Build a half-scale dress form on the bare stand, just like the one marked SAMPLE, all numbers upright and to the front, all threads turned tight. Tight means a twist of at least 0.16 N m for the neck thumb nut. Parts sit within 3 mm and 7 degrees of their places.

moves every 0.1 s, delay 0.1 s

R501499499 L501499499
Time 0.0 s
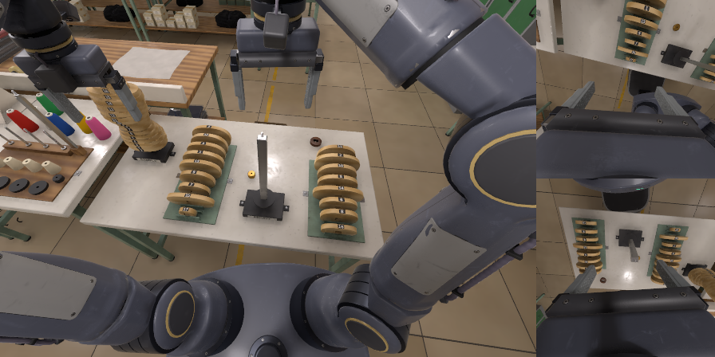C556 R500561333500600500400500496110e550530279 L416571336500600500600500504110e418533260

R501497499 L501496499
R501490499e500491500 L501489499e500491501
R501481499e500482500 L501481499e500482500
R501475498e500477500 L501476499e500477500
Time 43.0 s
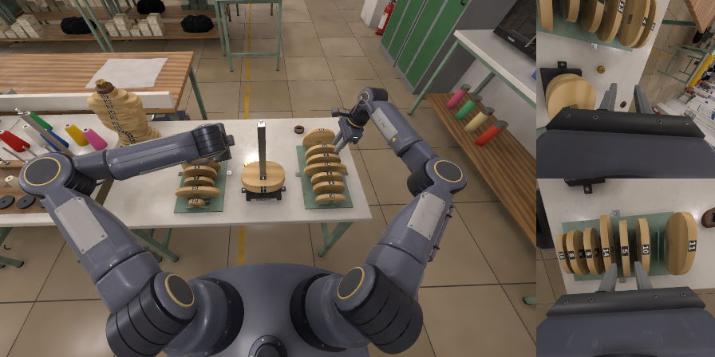C556 R565660397474597499496500600031e600607321 L457637382498576565479437574030e388590309

L459517523483508495500e490520495
L459517522484508495500e496520501
L459516522484508495500e502520507
L459516523483509494500e510519514
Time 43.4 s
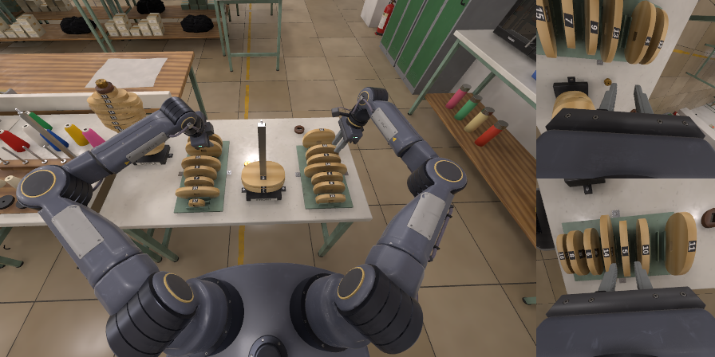C556 R565659397474597499496500600031e600607321 L441644392510590543483459589030e384598307

L462515522484508495500e519516522
L464514520485507496500
L469516516487506496500
L475518512488505497500
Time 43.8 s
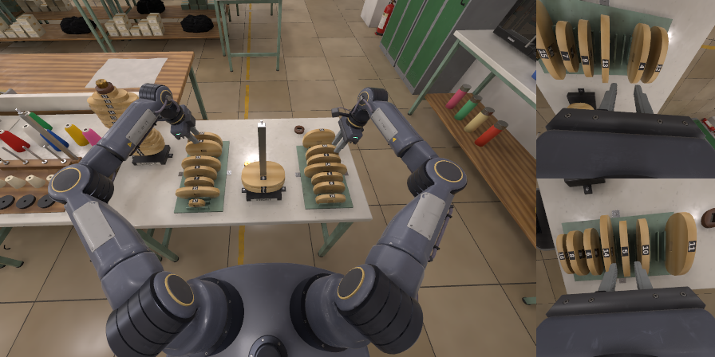C556 R565659396475597499496500600031e600607321 L424650401521596519491483598030e391604315

L482519508490503499500
L491518503493502500500
L496514499496501500500
L498507498498500501500
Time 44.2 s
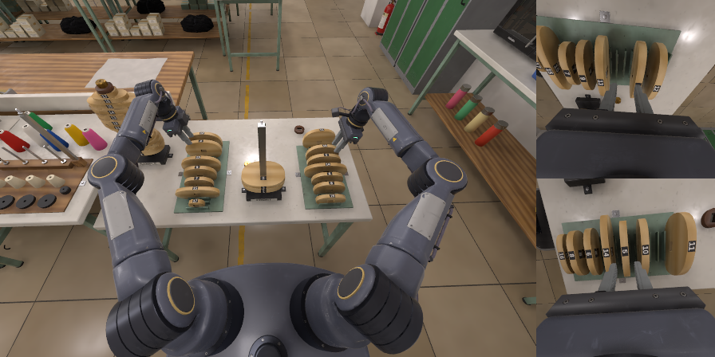C556 R565659396474597499496500600031e600607321 L417659405526597503497498600030e404608324

hold
hold
hold
B502500500
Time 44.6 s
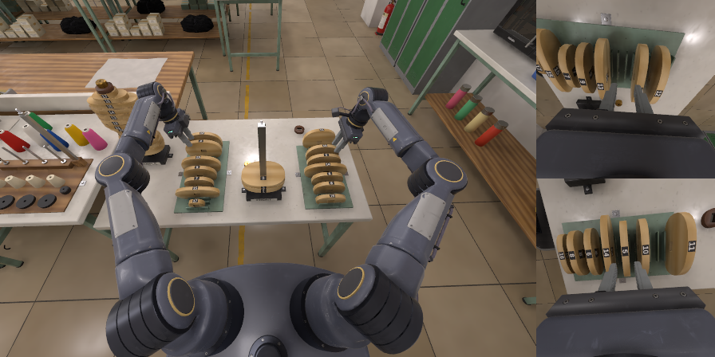C556 R565659396474597499496500600031e600607321 L416661405525597501497500600030e405609326

B511500500
B521500500
B524500500
B516500500
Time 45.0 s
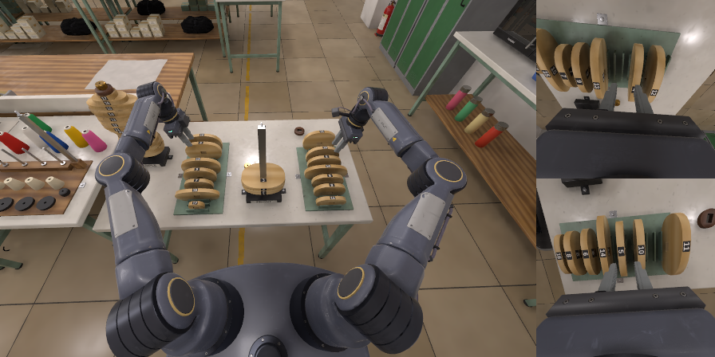C556 R565659397474597499496500600031e600607322 L416660406525597502497499600030e406609327

hold
hold
hold
hold
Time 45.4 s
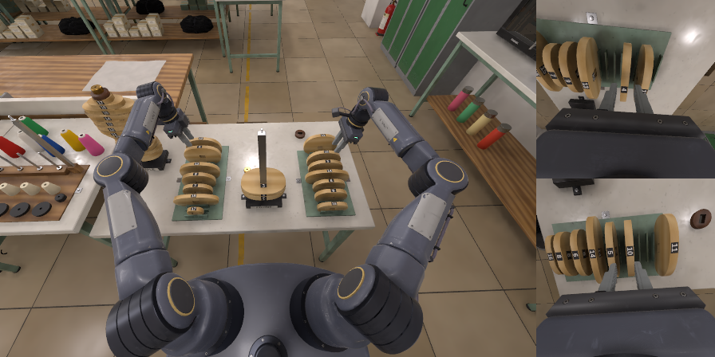C556 R565659396474597499496500600031e601607321 L416660405525597502497499600030e405608325

hold
hold
hold
L502503498
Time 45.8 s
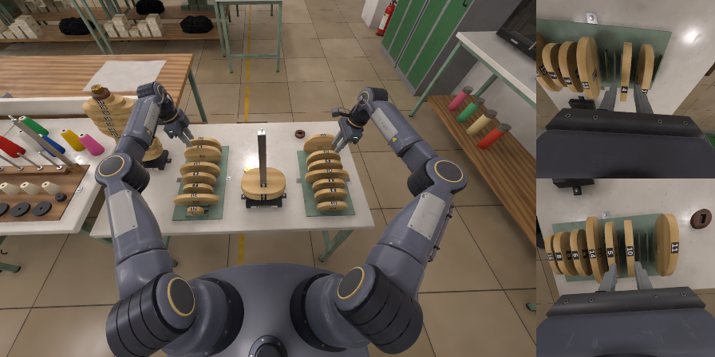C556 R565659396474597499496500600031e600607321 L416661405525597501497499600030e405609325

L505508498
L508514498
L509517498500500499500
L507518499
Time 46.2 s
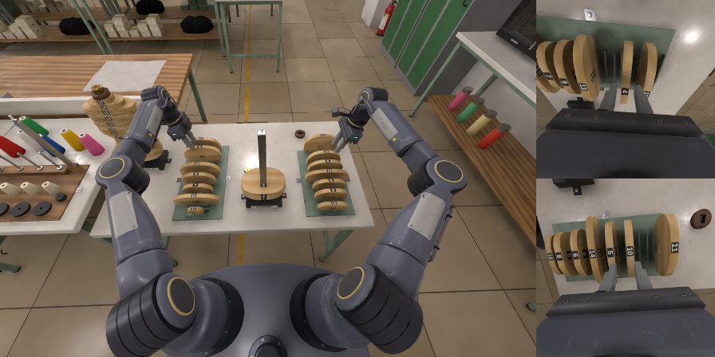C556 R565659396474597499496500600031e600607321 L419665405525597501497499600030e405610325

L505516499
L504511499
L503508498
L501504498
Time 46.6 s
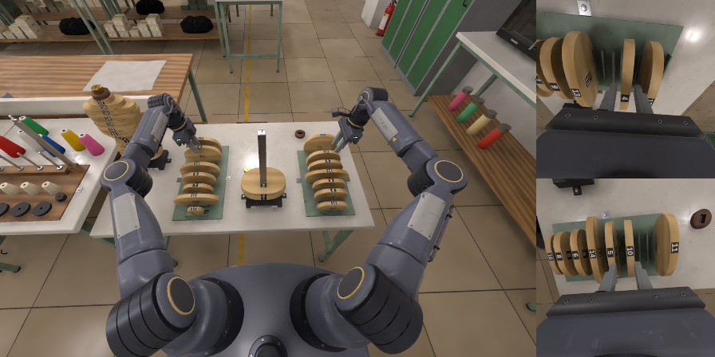C556 R565659396474597499496500600031e600607321 L421671405526597501497500600030e405614325

hold
hold
L500499499500500500469
hold
hold
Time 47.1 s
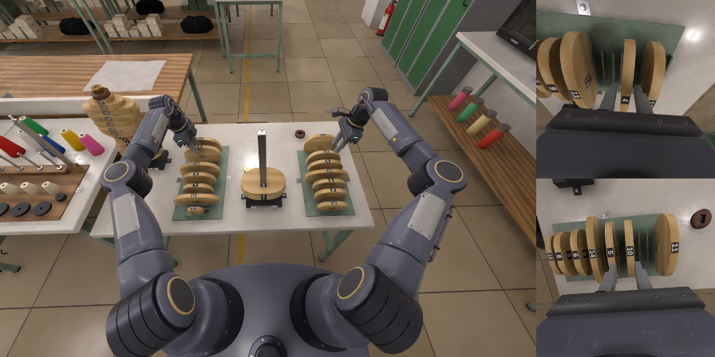C556 R565659396474597499496500600031e600607321 L421672405526597501497500600030e405615325

hold
hold
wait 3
L500494498
L500487498
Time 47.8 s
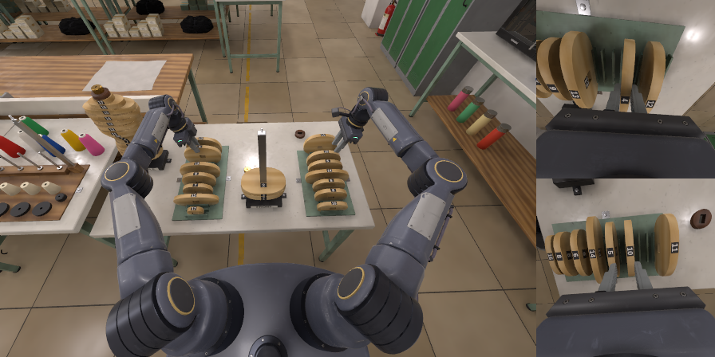C556 R565659396474597499496500600031e600607321 L421672405526597501497500600016e405615325

L500476499
L500466499
L500459499
L501456499
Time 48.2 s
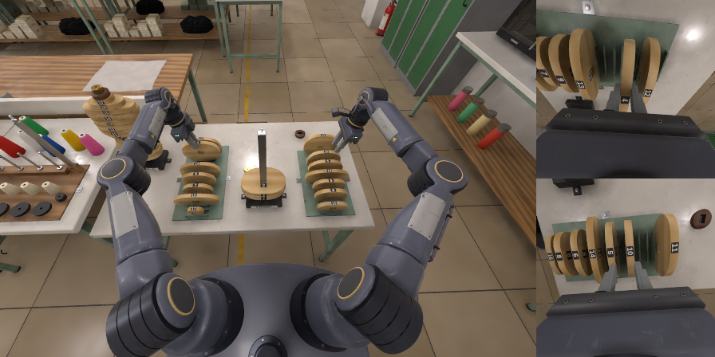C556 R565659396474597499496500600031e600607321 L421663405526597501497500600016e405610325

L501454498
L500456498
L500465498
L501475498
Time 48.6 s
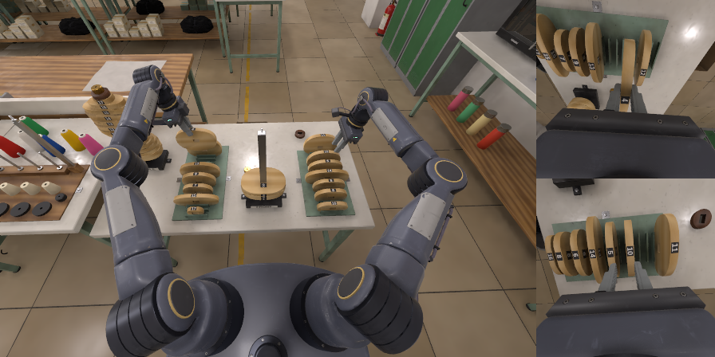C556 R565659396474597499496500600031e600607321 L421645405526597501496500600016e408600326

L500487498
hold
hold
hold
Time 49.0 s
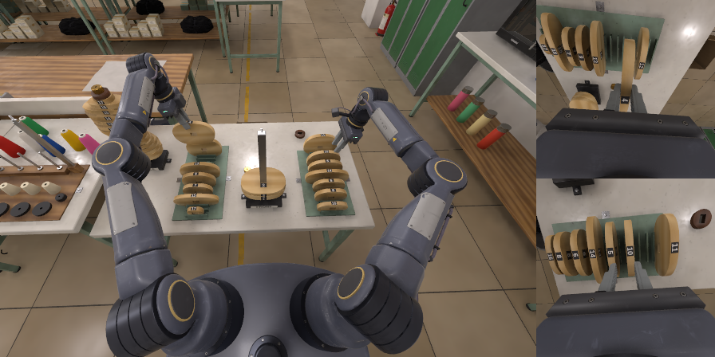C556 R565659396474597499496500600031e600607321 L421638405526597501497500600016e411597327

hold
hold
L501500498
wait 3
B496500500
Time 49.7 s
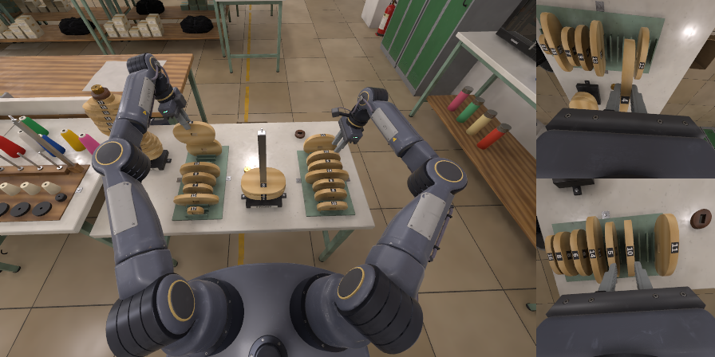C556 R565659396474597499496500600031e600607321 L421639405526597501497500600016e411597327

B486500500
L500498496 B477500500
B477500500
B487500500
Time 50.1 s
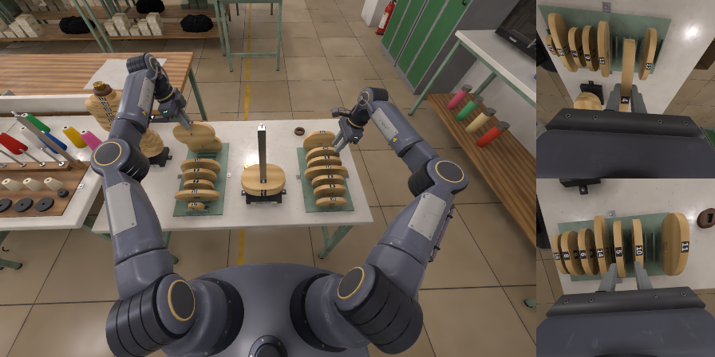C556 R565659396474597499496500600031e600607322 L421638404526597501497500600016e410597328

hold
L501503502499500500500
hold
hold
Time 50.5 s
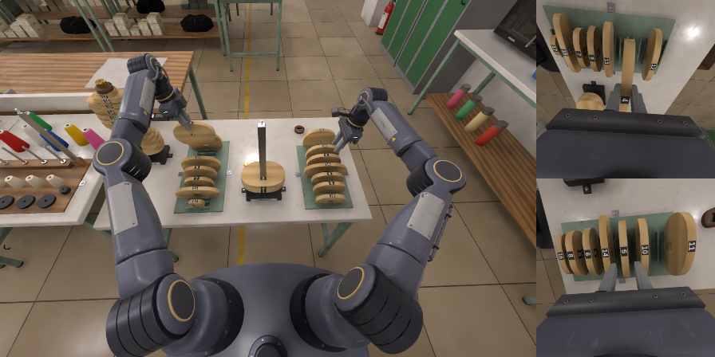C556 R565660396474597499496500600031e600607321 L421639405526597501497500600016e411597327

hold
hold
L500499499
hold
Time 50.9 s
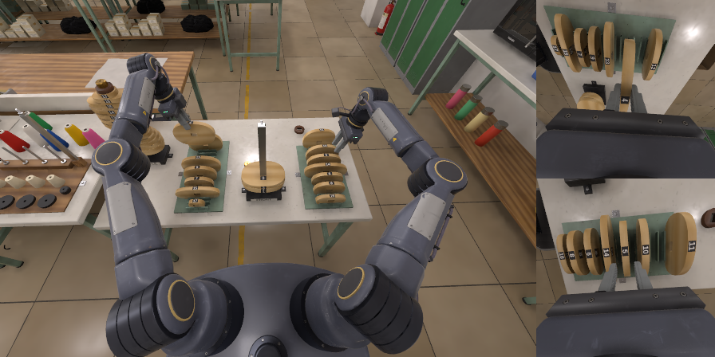C556 R565659396474597499496500600031e600607321 L421639405526597501497500600016e411597327

hold
hold
L505496497503500500500
L511493496507501500500
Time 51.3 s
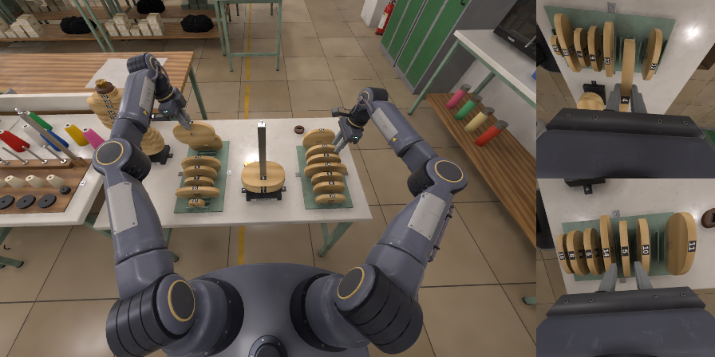C556 R565659396474597499496500600031e600607321 L421639405526597501497500600016e411597327

L518489493513502500500
L525486492517503500500
L529484491518503500500
L530483491518503500500
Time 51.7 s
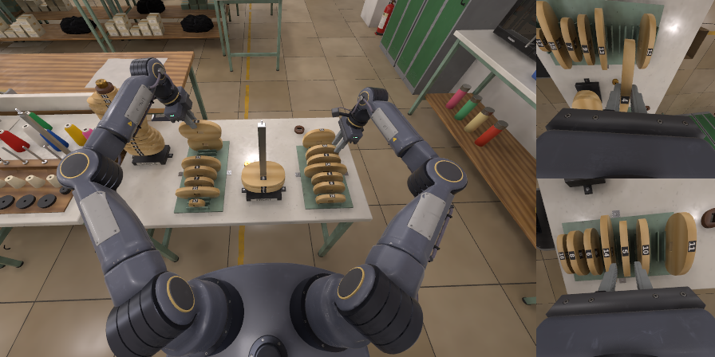C556 R565659396474597499496500600031e600607321 L430634403525595519500480598016e397596319

L531482491519503500500
L530482491519503500500
L531481491520504500500
L531481490520504500500e488499487
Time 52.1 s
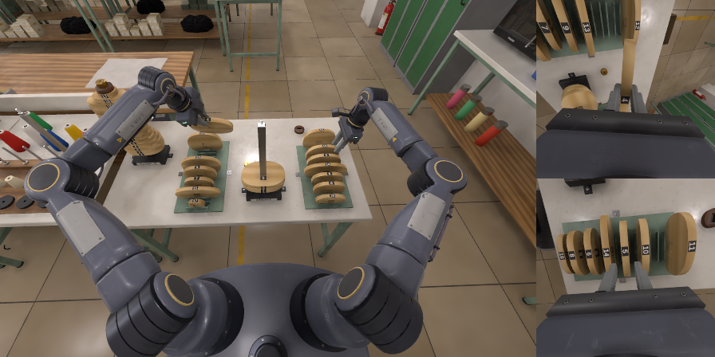C556 R565659396474597499496500600031e600607321 L443627399525587543504455589016e388594310

L530481490519503500500
L530481490519503500500
L529477487519502500500
L526472482520502499500e494491489
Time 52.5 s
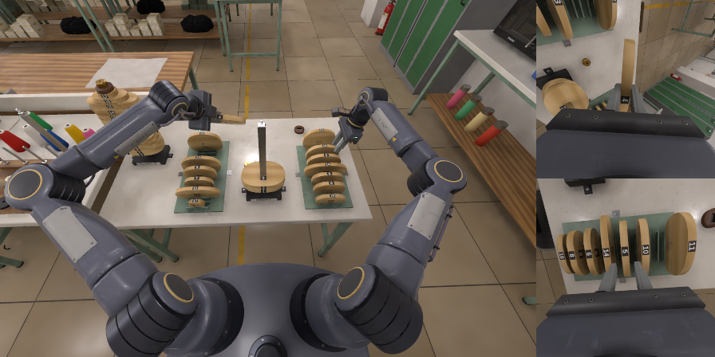C556 R565659396474597499496500600031e600607321 L455620396527572564508432573016e384592305

L521465475520500498500e493490486
L518460469519499498500e493488485
L517457466519498498500e496486487
L517458466519497498500e499487491
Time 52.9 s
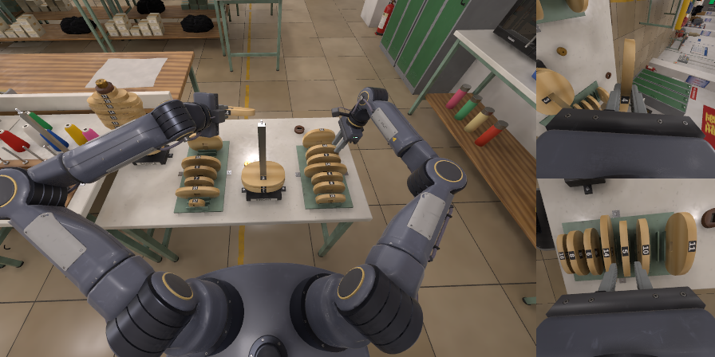C556 R565659397474597499496500600031e600607321 L464605385528550582506414551016e381587299

L521466467519497498500e503492500
L526479469519498499500e510499513
L533493470520498499500e520505528
L537503471519497498500e531508540
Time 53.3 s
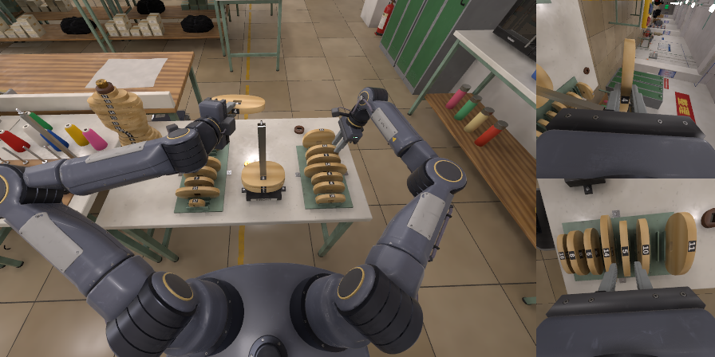C556 R565659397474597499496500600031e600607321 L474593372525525593503403525016e382583299

L537506473517498498500e539508543
L532505477514498498500
L521504483509499499500
L512502489505500500500
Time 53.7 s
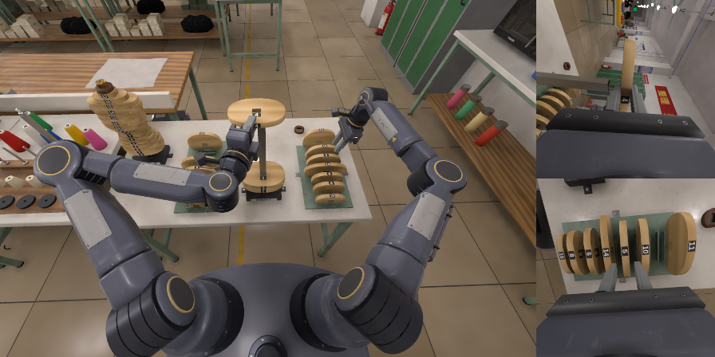C556 R565659397474597499496500600031e600607321 L488596361523503597500400503016e396586315

L504501495502500500500
hold
hold
hold
hold
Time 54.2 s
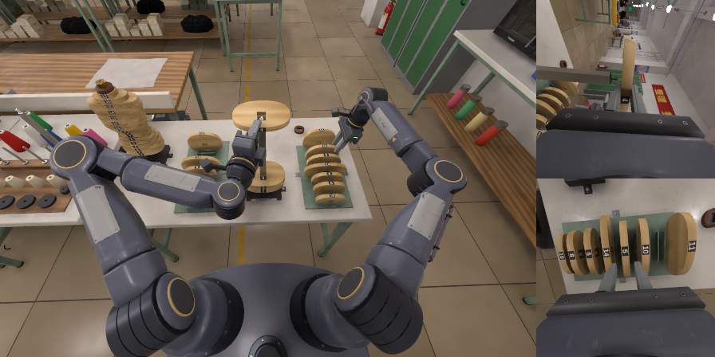C556 R565659397474597499496500600031e600607321 L490596360523500597500400500016e401586319

hold
hold
L499498500
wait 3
R499501499 L499503499
R498503499 L499508499
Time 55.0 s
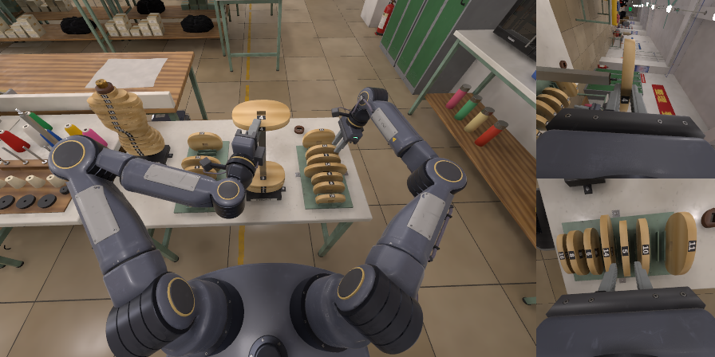C556 R565659397474597499496500600031e600607321 L490596360523500597500400500016e401586319

R497507499 L499512499
R497509499 L499515499
R497510498 L499523498
R496510498 L499530498e503522508
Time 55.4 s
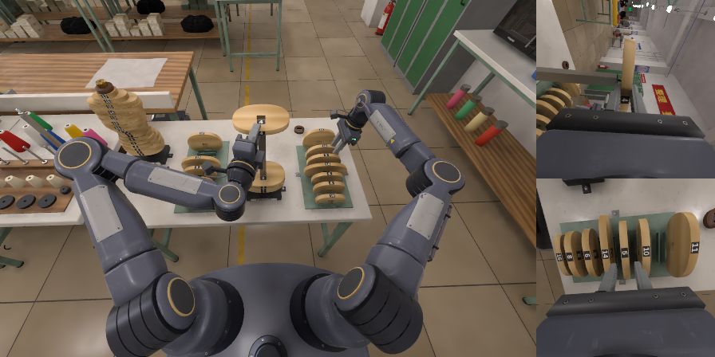C556 R565662397474597499496500600031e600608321 L490601360523500597500400500016e401589320

R496510499 L499540499e505530510
R496510499 L499546499e505534510
R497510499 L499551499e506538508
R497509499 L500551499
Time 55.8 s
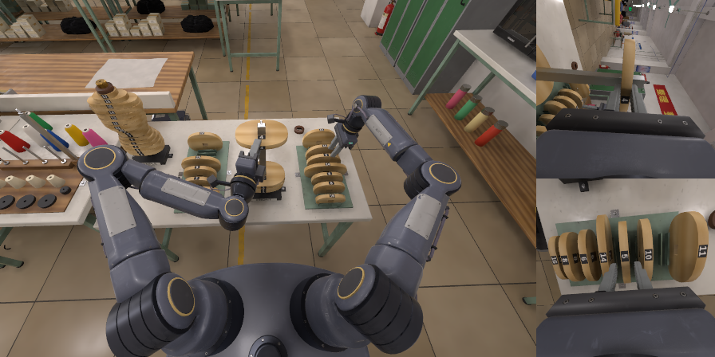C556 R563667397474597499496500600031e600611322 L490617360523500597500400500016e403601324

R497507499 L500551499
R497505499 L499550499
R498506498 L499553498
R498507499 L500551499
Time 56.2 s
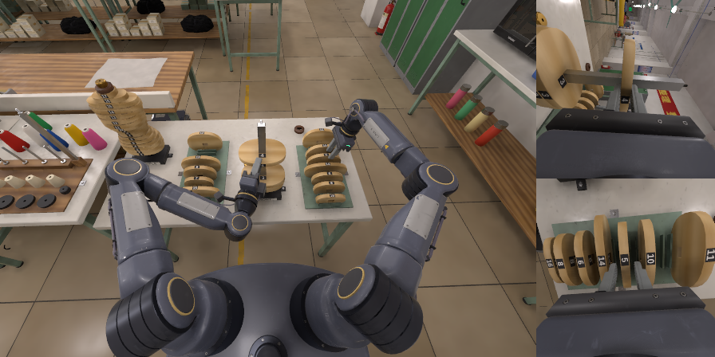C556 R562670396474597499496500600031e599612322 L490639360522500597500400500016e406615326

R498507499 L500546499
R498506499 L499538499
R498504499 L499526499
R498503499 L499514499
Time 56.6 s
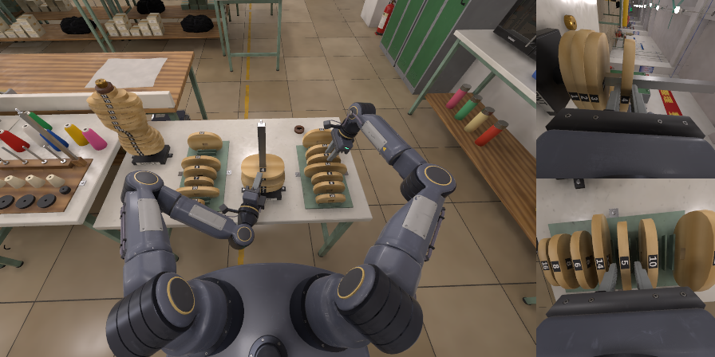C556 R561673396474597499496500600031e599614322 L490658360523500597500400500016e408628326

L500505499
hold
hold
R500499499500500500469 L499499499500500500510
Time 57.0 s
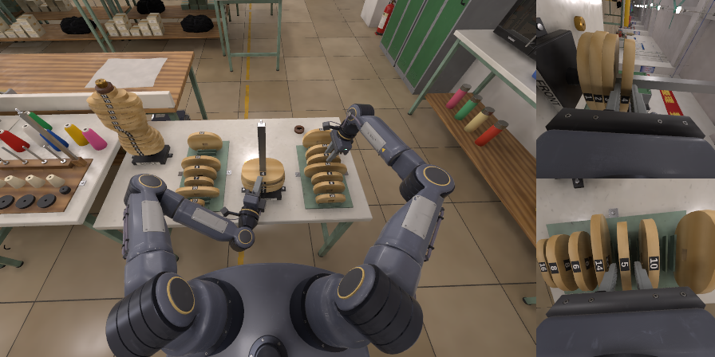C556 R561674396474597499496500600031e599615322 L490662360523500597500400500016e409630325

L499499499500500500506
hold
hold
hold
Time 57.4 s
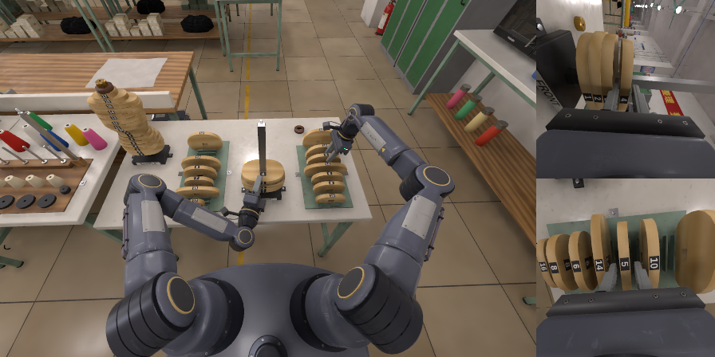C556 R561674396474597499496500600027e599615322 L490662360523500597500400500022e409630325

hold
hold
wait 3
R499492499 L499500495
R499483499 L497499491
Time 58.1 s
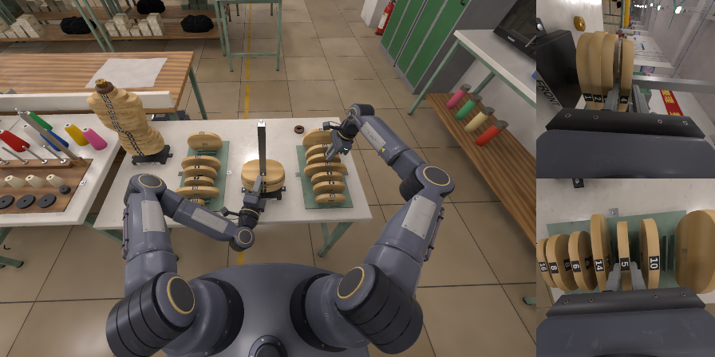C556 R561674396474597499496500600017e599615322 L490662360523500597500400500022e409630325

R499468499 L493494485498500500500
R499456498 L488486483495500500509
R499446499 L483475489491499499500
R499443498501500500500 L480467496488498498500
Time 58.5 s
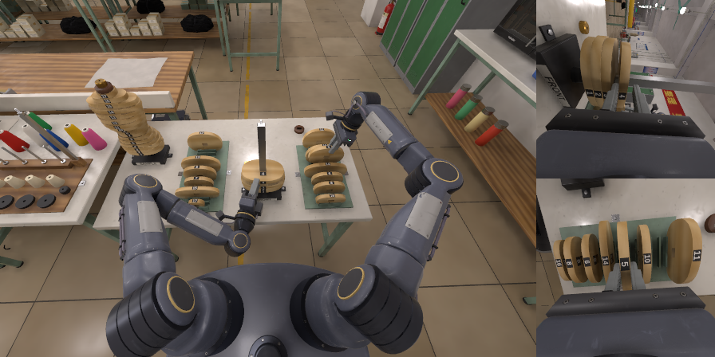C556 R561660396474597499496500600017e599608322 L486659355522505597500400505022e406629324

R496447498503500501500 L482475500484496498500
R493452496506500501500 L486482502483495498500
R487462494512500502500 L490487503483494497500
R483469492517500502500e521489479 L490488504483494497500
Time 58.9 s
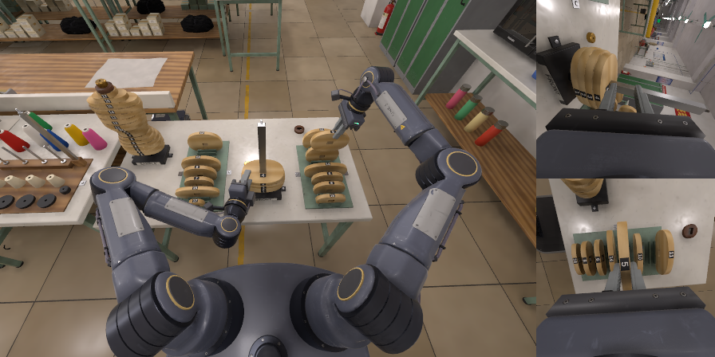C556 R559639396474596505496494600017e599597320 L480649356517526595496404527031e397616321

R480472490519500503500e523493476 L491489503482494497500
R478473489520500503500e521494476 L490489503482493497500
R478474489519500503500 L490490502483493497500
R478473489520500503500 L490489502483493497500e493484493
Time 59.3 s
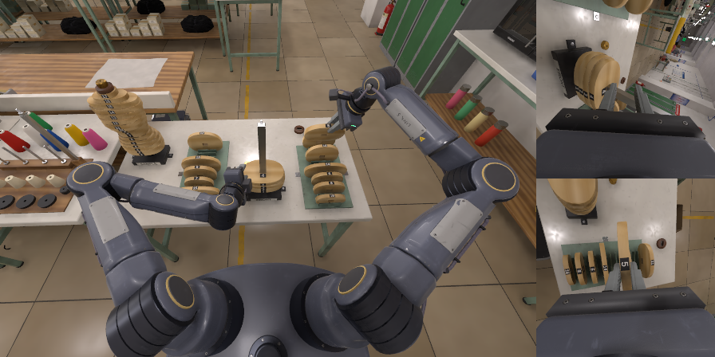C556 R551628392470590532497466594017e609593310 L476644357510549586488414550031e393607318

R478472489520500503500 L489489502482494497500e492486491
R478472488520500503500 L487491502482494497500e489489490
R479472489520500503500 L479498503482497497500e482496482
R479472489520500503500 L470507506483501498500e473503473
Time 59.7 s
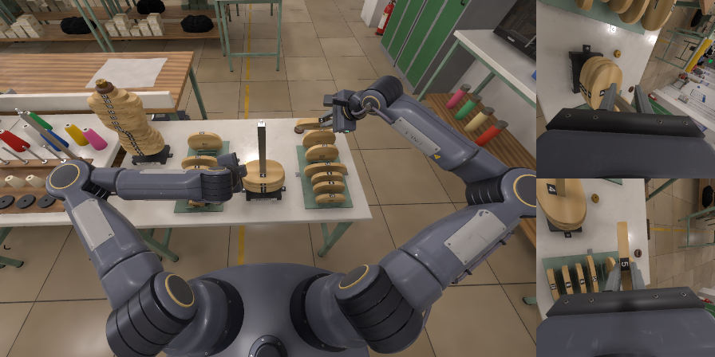C556 R542617388467576556499441581017e614589301 L471641359506569572480430569031e390601314

R478471489520500502500 L460515508483504497500e466509463
R478471488520500502500e504495491 L455519509483506497500e468514462
R479471488520499503500 L452521510483507497500e475515466
R479473488519499503500 L453521509483507497500e482514473
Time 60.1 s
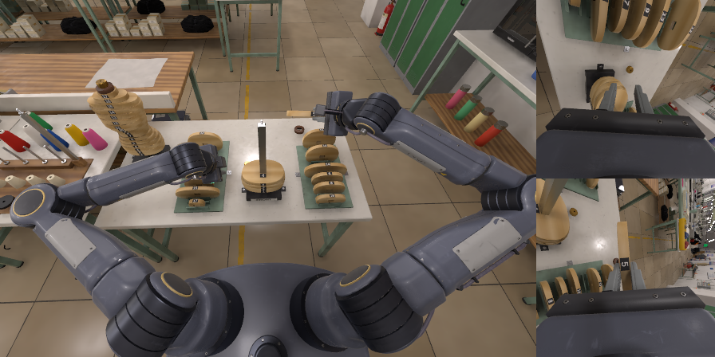C556 R533605383465555575502420560017e617586296 L454647363513585552482451585031e378604301

R477473487520500502500 L453520509483507497500e488515481
R474476484520501502500 L453520509483507497500e493514489
R468484480519501500500 L452520509483507497500e497511496
R462494477518502498500 L454520508484507498500
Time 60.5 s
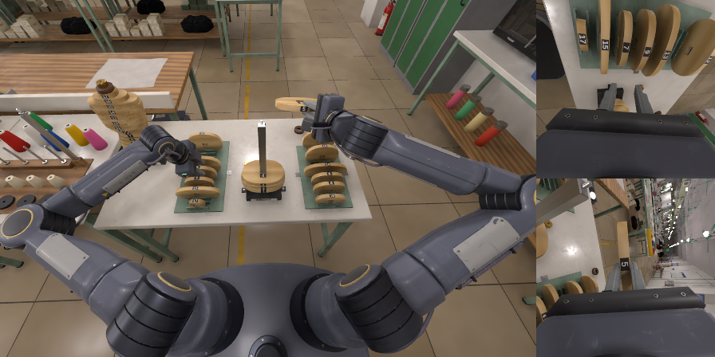C556 R523595378464531588505406535017e617586297 L434657367522594527489475596031e372610292

R456499474518503497500e466506547 L461522507485505498500
R453502472517503498500 L471525504486504499500
R456503474515503498500 L484523502490503500500
R464502477513503498500 L494517499494501500500
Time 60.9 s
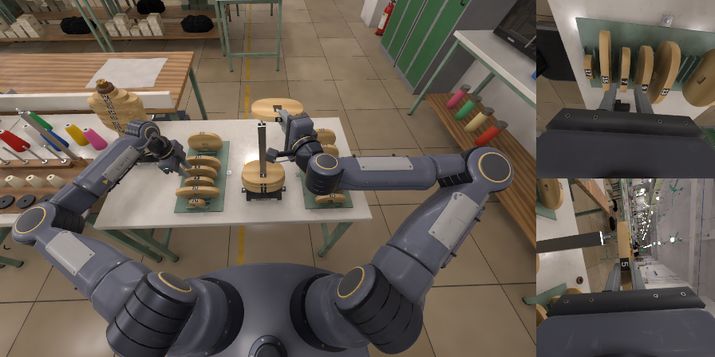C556 R504595367468510594502401511017e604588314 L419666369526596505496496600031e373614294

R476500484509502498500 L499509498
R487500490505501499500 L501502499499500501500
L501499499
R500500498
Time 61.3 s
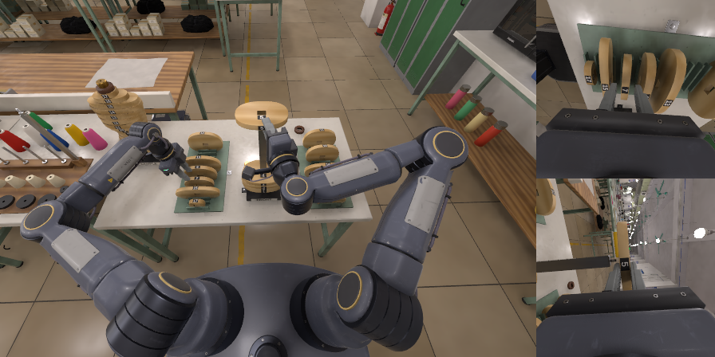C556 R495596361470500596500400500017e587586326 L419670369526597501497500600031e375616296

hold
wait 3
R502499499 L502499499
hold
hold
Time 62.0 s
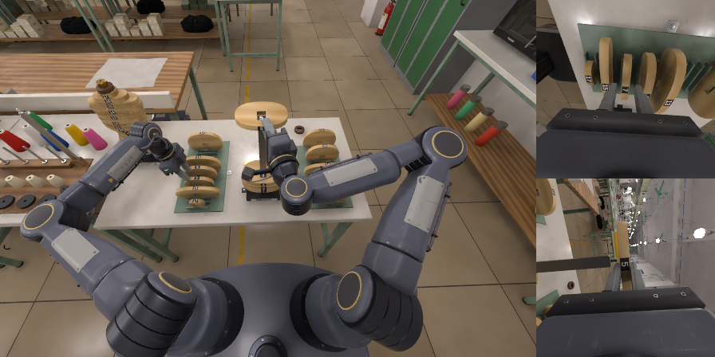C556 R495596361471500596500400500017e587586326 L419670369526597501497500600031e375616296

hold
R501503500
R501507500
R501512500e500511504
R501515500e499514505
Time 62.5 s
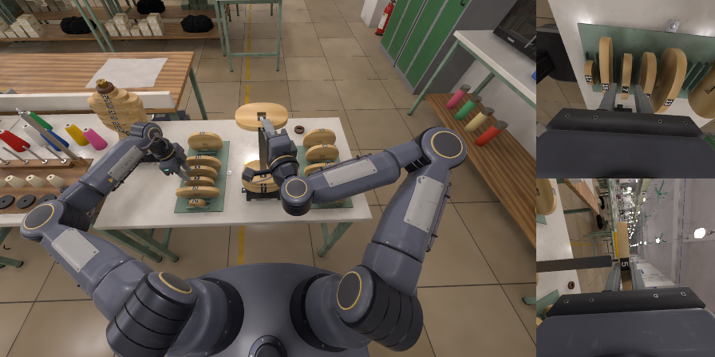C556 R495598361471500596500400500017e587587326 L419670369526597501497500600031e375616296

R501520500e498516506
R501526499e497519507
R501537499 Le501505501
R501545499 L501499500
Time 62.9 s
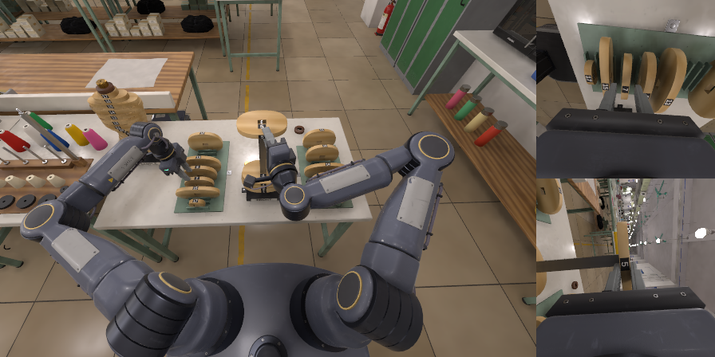C556 R495606362471499596500400499017e586594329 L419670369526597501497500600031e375616296

R501549499
R501549499
R501549499
R501549500
